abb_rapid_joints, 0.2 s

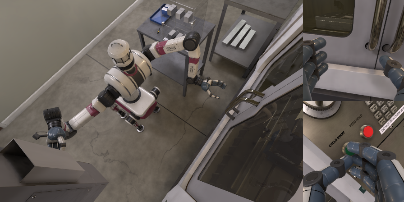R joints 156 108 130 122 72 83 -32, 377 -612 1307, 89 -45 1, -36 -73 -58, 0, tips 0 -9 142, 23 -1 145, 0 4 147, -23 0 145. L joints 152 22 2 120 -10 82 77, 747 334 892, 99 11 -3, 11 -99 0, 85, tips 0 52 145, 23 -51 147, 0 -51 147, -23 -50 147. Torso joints 70. Camera 840 -355 2054, -36 25 -90, 77 63 -13
T_ROB_R: MoveAbsJ [155.9,108.5,129.8,122.1,71.8,83.4,-31.9], vmax, fine, tool0;
T_ROB_R: g_MoveTo 0.0;
T_ROB_R: Set_thumb [0.0,-9.5,141.7];
T_ROB_R: Set_index [23.0,-0.6,144.6];
T_ROB_R: Set_middle [0.0,3.8,146.5];
T_ROB_R: Set_ring [-23.0,-0.5,144.6];
T_ROB_L: MoveAbsJ [152.4,22.0,2.3,119.8,-9.9,81.8,76.5], vmax, fine, tool0;
T_ROB_L: g_MoveTo 85.0;
T_ROB_L: Set_thumb [0.0,51.9,144.9];
T_ROB_L: Set_index [23.0,-50.5,146.9];
T_ROB_L: Set_middle [0.0,-50.8,146.8];
T_ROB_L: Set_ring [-23.0,-50.3,146.7];
Set_torso [69.9];

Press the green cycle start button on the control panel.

T_ROB_R: MoveAbsJ [155.9,108.4,129.7,122.3,71.6,83.4,-31.6], vmax, fine, tool0;
T_ROB_R: Set_thumb [0.0,11.7,129.6];
T_ROB_R: Set_index [23.0,-10.4,139.4];
T_ROB_R: Set_middle [0.0,-9.9,139.9];
T_ROB_R: Set_ring [-23.0,-11.3,139.3];
T_ROB_L: g_MoveTo 85.4;
T_ROB_L: Set_thumb [0.0,52.3,144.9];
T_ROB_L: Set_index [23.0,-50.2,146.9];
T_ROB_L: Set_middle [0.0,-50.2,147.0];
T_ROB_L: Set_ring [-23.0,-50.2,146.8];
